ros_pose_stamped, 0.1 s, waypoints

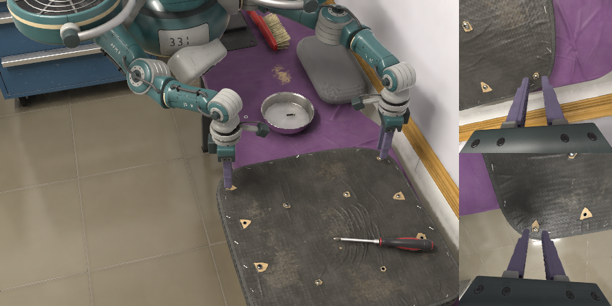R 419 36 107, 5 2 -100, 96 -27 4, 22. L 424 434 104, 5 3 -100, -97 22 -5, 22. Camera 1253 -187 1170, -64 17 -75, 25 97 1
right_pose: {position: {x: 0.4191, y: 0.0362, z: 0.1068}, orientation: {x: 0.797, y: 0.603, z: 0.026, w: 0.005}}
right_gripper: {position: 0.0223}
left_pose: {position: {x: 0.4242, y: 0.4336, z: 0.1042}, orientation: {x: -0.623, y: 0.782, z: -0.007, w: 0.029}}
left_gripper: {position: 0.0222}

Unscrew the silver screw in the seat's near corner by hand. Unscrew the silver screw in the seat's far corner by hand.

right_pose: {position: {x: 0.4190, y: 0.0361, z: 0.1066}, orientation: {x: 0.797, y: 0.603, z: 0.025, w: 0.004}}
left_pose: {position: {x: 0.4241, y: 0.4342, z: 0.1044}, orientation: {x: -0.484, y: 0.875, z: 0.000, w: 0.028}}
